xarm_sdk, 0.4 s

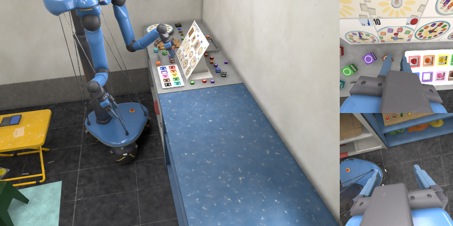R 259 -464 773, 40 16 -90, 38 -93 0, 94. L 481 174 854, 33 7 -94, 20 -98 0, 27. Base. Camera 972 -1713 1884, -21 74 -63, 97 24 -4
right.set_servo_cartesian([258.7, -463.5, 773.2, 179.9, -25.8, 22.1])
right.set_gripper_position(850)
left.set_servo_cartesian([480.8, 174.3, 854.4, -179.8, -19.4, 11.4])
left.set_gripper_position(247)
base.move(0.0, 0.0, 0.0)

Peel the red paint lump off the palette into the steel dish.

right.set_servo_cartesian([258.8, -463.5, 773.3, 180.0, -25.9, 22.1])
left.set_servo_cartesian([492.8, 101.9, 830.0, -180.1, -18.1, 11.4])
